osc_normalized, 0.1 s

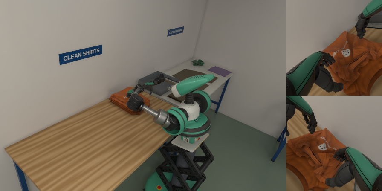R 590 -149 957, 6 11 -99, 95 29 9, 69, tips 15 5 125, 21 89 126, 4 89 125, -13 90 122, -28 91 108. L 595 33 953, 5 -11 -99, -97 23 -8, 70, tips 15 -4 124, 21 -89 125, 4 -89 125, -12 -90 122, -28 -91 109. Base. Camera -441 1274 1964, 51 -69 -51, -75 -65 11

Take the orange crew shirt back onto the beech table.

[0.012, 0.023, -0.036, 0.019, 0.001, -0.010, -0.45, 0.000, 0.000, 0.000, 0.000, 0.000, 0.000, 0.000, 0.000, 0.000, 0.000, 0.000, 0.000, 0.000, 0.000, 0.000, 0.010, -0.022, -0.040, -0.013, -0.009, 0.011, -0.46, 0.000, 0.000, 0.000, 0.000, 0.000, 0.000, 0.000, 0.000, 0.000, 0.000, 0.000, 0.000, 0.000, 0.000, 0.000, 0.000, 0.000, 0.000]
